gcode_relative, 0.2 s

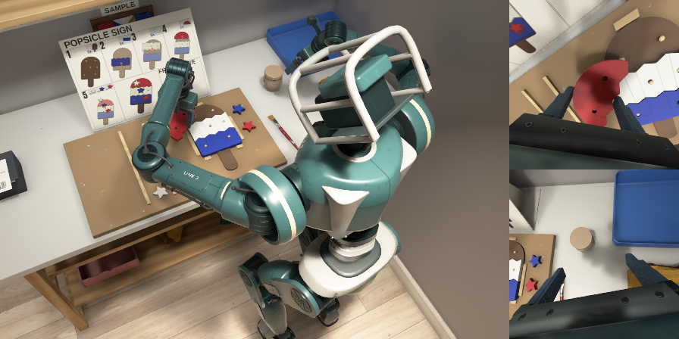R 479 -256 160, 50 5 -87, 9 -100 0, 110. L 558 179 78, 5 11 -99, -79 -61 -11, 72. Base. Camera -318 565 1158, 44 -36 -82, -59 -81 4

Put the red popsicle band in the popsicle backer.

T2 G91 G1 X7.2 Y-37.7 Z-0.5 A-1.8 B1.8 C-17.4 S62.5
